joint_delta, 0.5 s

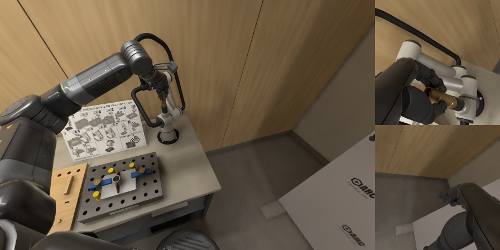R joints 43 104 -22 124 88 -73 40, 348 -422 434, 0 0 -100, 99 -17 0, 96, tips 15 -12 123, 21 106 124, 4 106 125, -13 107 122, -28 104 102. L joints 85 47 -68 97 60 -82 47, 560 231 384, 3 -1 -100, -100 -1 -3, 13, tips 14 -33 124, 25 -58 125, 6 -62 126, -10 -43 56, -22 -42 51. Torso joints 374. Base. Head 12 44. Camera 72 15 710, 70 15 -70, 21 -98 0

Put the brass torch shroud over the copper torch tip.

R500500500500500500500500t500500500 L504498503496502496497507t500504501i501496501m500496500r500500500l500500500
